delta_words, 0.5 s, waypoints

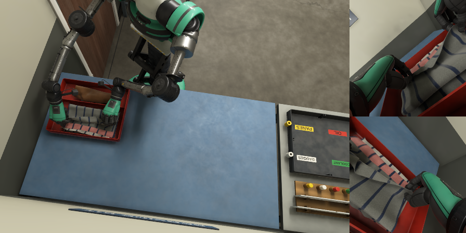R -487 1210 436, 0 99 10, 3 10 -99, 0, tips 14 45 121, 21 54 125, 4 56 124, -12 51 122, -28 53 109. L -280 1220 426, -16 87 -47, 27 50 83, 0, tips 16 -45 122, 20 -57 125, 4 -57 125, -13 -52 122, -27 -54 109. Base. Camera 2083, 6 93 36, 100 -7 0

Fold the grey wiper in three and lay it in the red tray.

Rt503511495i499491496m500498499r500500500l500500500 L left 2 up 2 near 4 open 20t498515501i501493500m500493500r500489500l500488500 B500500500
